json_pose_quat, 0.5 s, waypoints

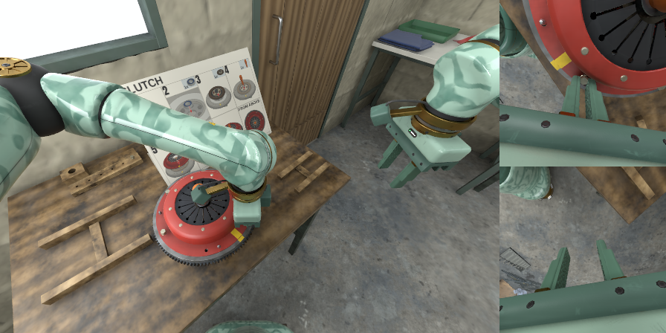R 408 -289 195, 0 -1 -100, 100 8 0, 40. L 363 5 84, 0 0 -100, 100 1 0, 10. Base. Head 0 50. Camera 157 0 514, 64 0 -77, 0 -100 0
{"right": {"position": [0.408, -0.289, 0.195], "rotation": [0.002, 0.679, 0.734, -0.002], "gripper": 0.040}, "left": {"position": [0.363, 0.005, 0.084], "rotation": [0.000, -0.702, -0.712, 0.000], "gripper": 0.010}, "base": [0.000, 0.000, 0.000], "head": [-0.001, 0.873]}

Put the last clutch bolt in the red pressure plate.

{"right": {"position": [0.407, -0.289, 0.195]}, "left": {"position": [0.363, 0.007, 0.100], "rotation": [0.002, -0.713, -0.701, -0.001], "gripper": 0.020}}
